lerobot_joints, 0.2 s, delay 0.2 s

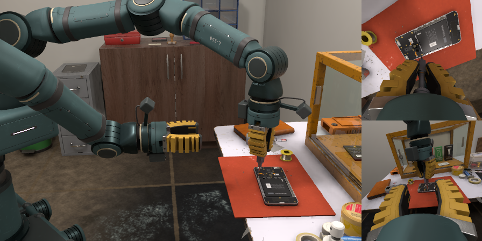R joints -19 84 21 90 163 63 -33, 561 318 123, 70 72 0, 72 -70 -1, 46. L joints 36 65 37 53 124 -69 10, 675 423 87, 2 0 -100, 15 -99 0, 9. Torso joints 75. Camera 1009 -212 447, -63 68 -38, 74 67 -2
{"right_j1.pos": -19.0, "right_j2.pos": 84.4, "right_j3.pos": 21.3, "right_j4.pos": 90.3, "right_j5.pos": 163.1, "right_j6.pos": 63.0, "right_j7.pos": -33.0, "right_grip.pos": 53, "left_j1.pos": 36.4, "left_j2.pos": 64.6, "left_j3.pos": 36.5, "left_j4.pos": 53.5, "left_j5.pos": 123.8, "left_j6.pos": -69.1, "left_j7.pos": 9.8, "left_grip.pos": 10, "t1.pos": 74.8}

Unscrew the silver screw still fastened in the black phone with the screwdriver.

{"right_j1.pos": -19.0, "right_j2.pos": 84.4, "right_j3.pos": 21.3, "right_j4.pos": 90.2, "right_j5.pos": 163.1, "right_j6.pos": 62.9, "right_j7.pos": -33.0, "right_grip.pos": 51, "left_j1.pos": 33.8, "left_j2.pos": 63.2, "left_j3.pos": 29.6, "left_j4.pos": 53.6, "left_j5.pos": 129.4, "left_j6.pos": -67.1, "left_j7.pos": 63.5, "left_grip.pos": 3, "t1.pos": 74.7}
